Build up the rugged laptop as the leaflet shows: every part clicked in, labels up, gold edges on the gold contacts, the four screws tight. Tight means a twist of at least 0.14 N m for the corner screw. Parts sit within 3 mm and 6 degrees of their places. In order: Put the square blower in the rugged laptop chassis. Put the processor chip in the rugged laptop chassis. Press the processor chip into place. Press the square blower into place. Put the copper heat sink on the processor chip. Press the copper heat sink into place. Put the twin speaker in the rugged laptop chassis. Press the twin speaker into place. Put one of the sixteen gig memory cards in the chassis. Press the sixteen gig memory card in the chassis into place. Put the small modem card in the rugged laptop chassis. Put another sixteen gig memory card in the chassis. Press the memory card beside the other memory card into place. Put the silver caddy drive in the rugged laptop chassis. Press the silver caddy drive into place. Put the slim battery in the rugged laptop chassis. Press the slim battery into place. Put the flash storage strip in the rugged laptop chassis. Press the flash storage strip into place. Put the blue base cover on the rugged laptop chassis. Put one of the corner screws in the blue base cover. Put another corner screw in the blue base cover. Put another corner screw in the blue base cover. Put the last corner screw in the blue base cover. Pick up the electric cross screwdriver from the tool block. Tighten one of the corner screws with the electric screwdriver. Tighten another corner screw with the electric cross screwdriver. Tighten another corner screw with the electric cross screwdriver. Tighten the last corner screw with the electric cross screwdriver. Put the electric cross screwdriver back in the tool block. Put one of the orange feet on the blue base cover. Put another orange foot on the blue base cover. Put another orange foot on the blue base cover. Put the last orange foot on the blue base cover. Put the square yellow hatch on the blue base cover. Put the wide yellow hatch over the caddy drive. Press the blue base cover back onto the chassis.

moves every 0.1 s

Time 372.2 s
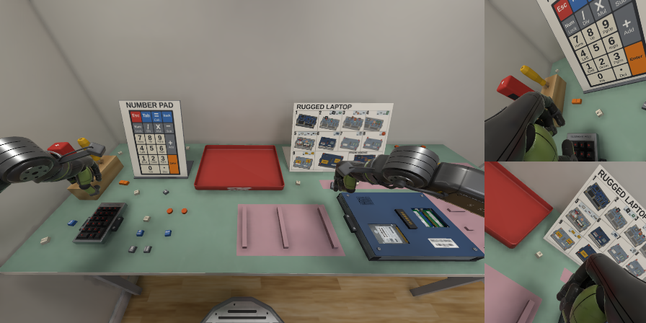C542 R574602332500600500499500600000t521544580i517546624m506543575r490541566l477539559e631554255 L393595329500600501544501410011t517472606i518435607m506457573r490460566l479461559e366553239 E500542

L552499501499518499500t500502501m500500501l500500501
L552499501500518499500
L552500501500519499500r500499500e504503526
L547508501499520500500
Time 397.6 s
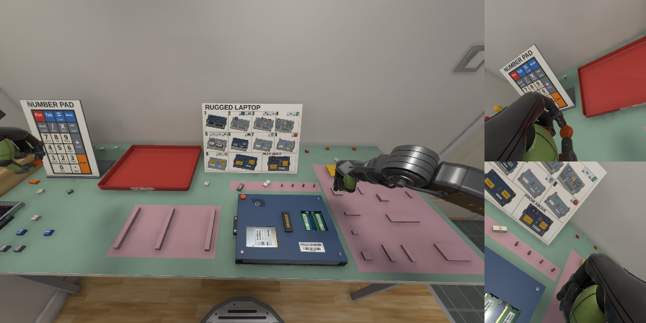C542 R574601332500600500499500600000t521544580i517546624m506543575r490541566l477539559e631554255 L372569324499600500533501406006t517469606i518438608m507456567r490459559l479459554e366548231 E500542

L555500486
L554500486
L554500487
L555500487
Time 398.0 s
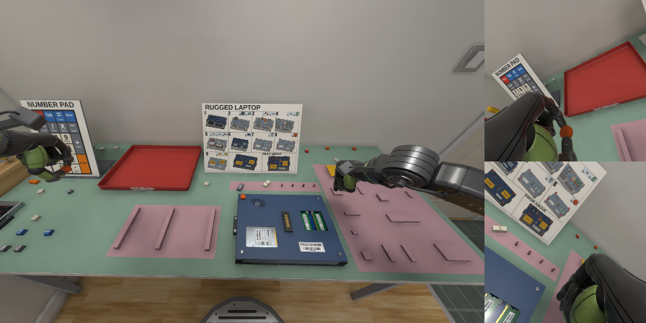C542 R574601332500600500499500600000t521544580i517546624m506543575r490541566l477539559e631554255 L395569318500600501533501406006t517469606i518439608m507456566r490459559l479459554e365549232 E500542

L555500487
L555500487e504514544
L555500487e508512553
L555499487e513506558
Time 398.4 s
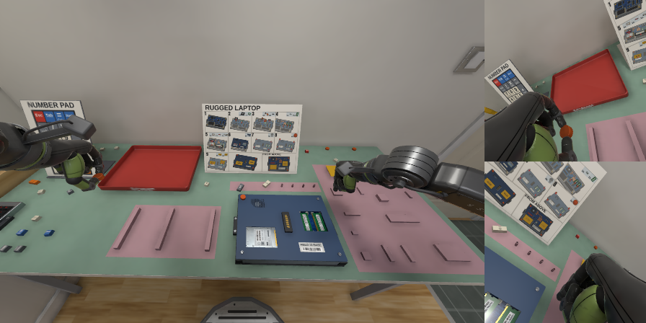C542 R574602332500600500499500600000t521544580i517546624m506543575r490541566l477539559e631554255 L418570312500600501533501406006t517469606i518439608m507456566r490459559l479459554e367554249 E500542

Re501502500 L556499487e519496560
Re501500500 L556499487e523482558
L556499487e528467552
L555499487e533458547
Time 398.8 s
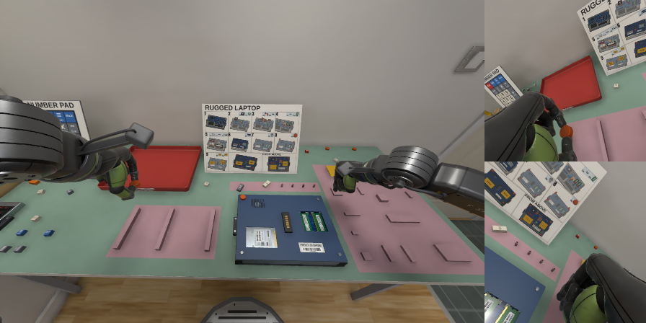C542 R574602332500600500499500600000t521544580i517546624m506543575r490541566l477539559e631555255 L442569306500600500533500406006t517469606i518438608m507456566r490459559l479459554e376547273 E500542

L555498487e542457546
L554499485e548453539
L553500485500500500500e553452532
L553499485e560462531
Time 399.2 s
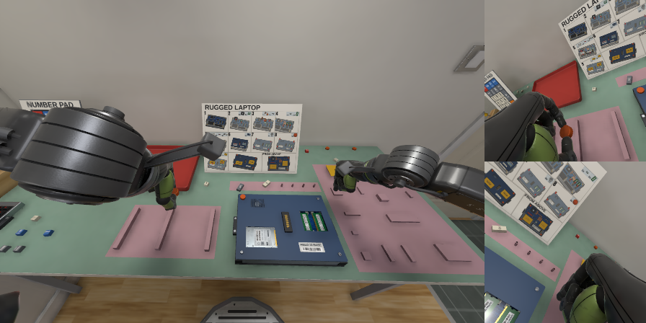C542 R573602332500600500499500600000t521544580i517546624m506543575r490541566l477539559e631555255 L466569300499600500533500406006t517469606i518438608m507456566r490459559l479459554e397527291 E500542

L553499485e565475530
L553500486
L552502486
L545512488
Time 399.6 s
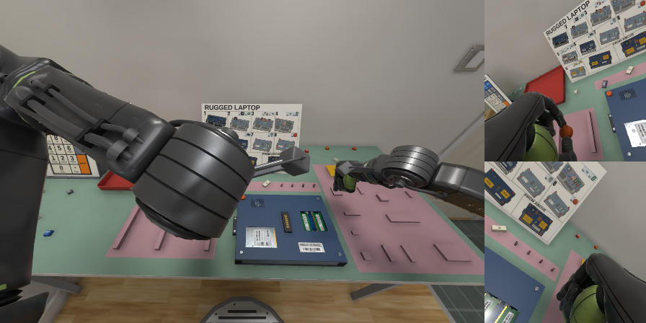C542 R573602332499600500499500600000t521544580i517546624m506543575r490541566l477539559e630555255 L488571294499600500533500406006t517469606i518439608m507456566r490459559l479459554e425518302 E500542

L535523490
L520532493t501498499i500504498r500499499
L509538496
L502540498
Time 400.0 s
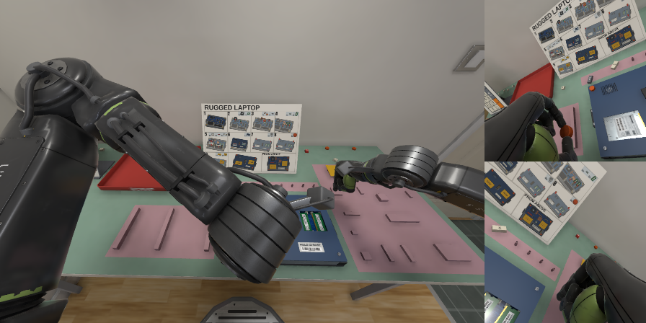C542 R573602332499600500499500600000t521544580i517546624m506543575r490541566l477539559e630555255 L497586292499600499533500406006t518469606i518439608m507456566r490458559l479459554e441522306 E500542

L501540498t500499499
L501539498
L501540498
L501540498
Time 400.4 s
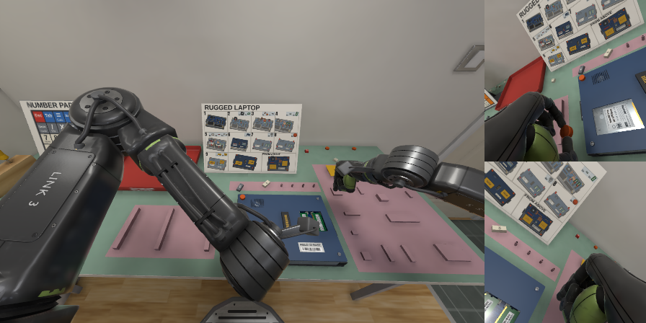C542 R573602332499600500499500600000t521544580i517546624m506543575r490541566l477539559e630555255 L497604292500600499533499406006t518469606i518439608m507456566r490458559l479459554e446532310 E500542

L501540498
L501539499e509536506
L500537499e504546505
L500522499501500500500e502532503
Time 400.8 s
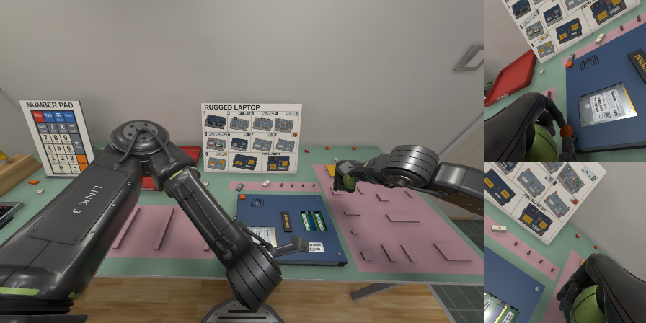C542 R573602332499600500499500600000t521544580i517546624m506543575r490541566l477539559e630555255 L498620292500600499533499406006t518469606i518439608m507456566r490458559l479459554e450547312 E500542

L499507498t500499500i501503498
Lr500500501
Lm500500501
Li500503499l500500501
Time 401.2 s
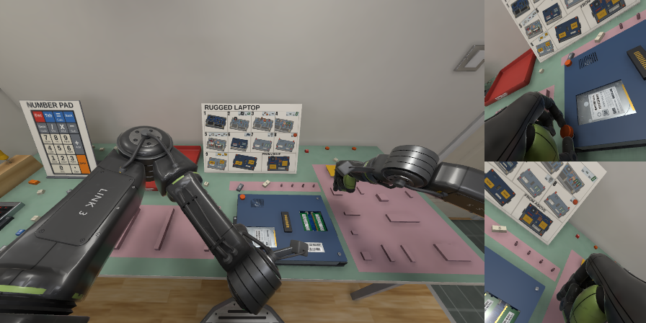C542 R573602332499600500499500600000t521544580i517546624m506543575r490541566l477539559e630555255 L498621292500600500533500406007t518469607i518439607m507456567r490458560l479459554e451551313 E500542

hold
hold
L498499499
hold
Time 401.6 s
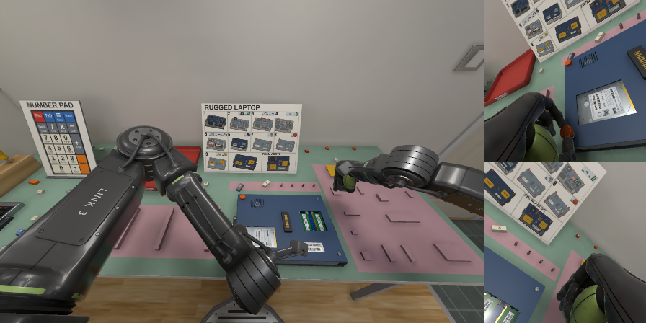C542 R573602332499600500499500600000t521544580i517546624m506543575r490541566l477539559e630555255 L498620292500600500533500406007t518469607i518438608m507456567r490458560l478459555e450551313 E500542

hold
hold
L498505499
L498510498e500514501
Re500497499 L498508498e500514501
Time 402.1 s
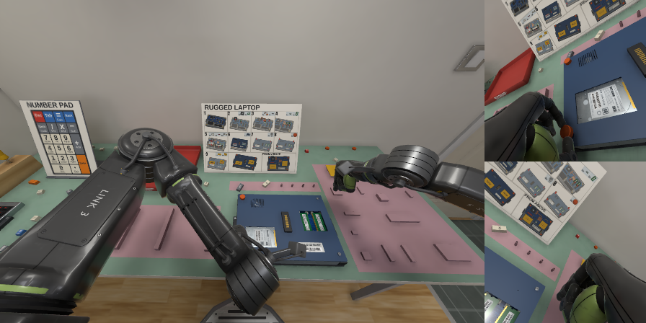C542 R573602332499600500499500600000t521544580i517546624m506543575r490541566l477539559e630555255 L498622291500600500533500406007t518469607i518438608m507456567r490458560l478459555e450553313 E500542

hold
hold
hold
hold
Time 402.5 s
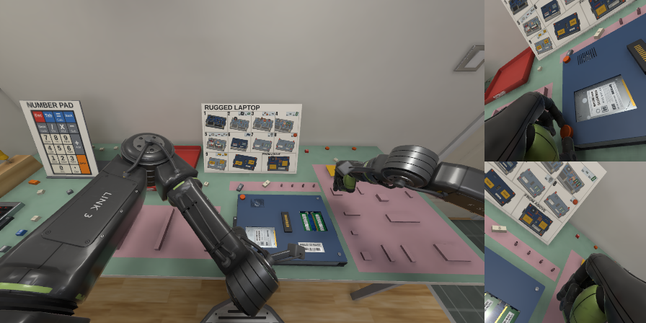C542 R573602332499600500499500600000t521544580i517546624m506543575r490541566l477539559e630554255 L498624291500600500533500406007t518469607i518438608m507456567r490458560l478459555e450555313 E500542

L499501499
L499502499
L499503500
L499503500
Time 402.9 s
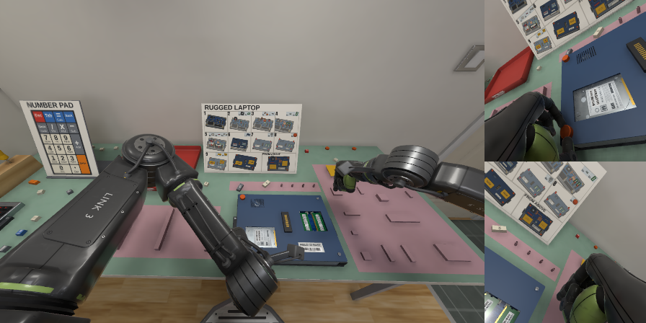C542 R573602332499600500499500600000t521544580i517546624m506543575r490541566l477539559e630554255 L498625292500600500533500406007t518469607i518438608m507456567r490458560l478459555e450555313 E500542

L499503499
L499503499
hold
L499502499
hold
Lt499498499
L499499499
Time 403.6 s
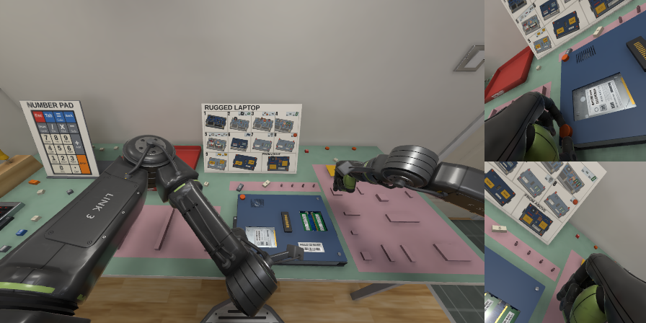C542 R573602332499600500499500600000t521544580i517546624m506543575r490541566l477539559e630554255 L498626292500600500533500406006t518469606i518439607m507456567r490458560l478459555e450556313 E500542

L499500499t500499500i500501500
Lt501501500i500499500
L499500499t501504500i500497500
L499498499t500501500i500499500
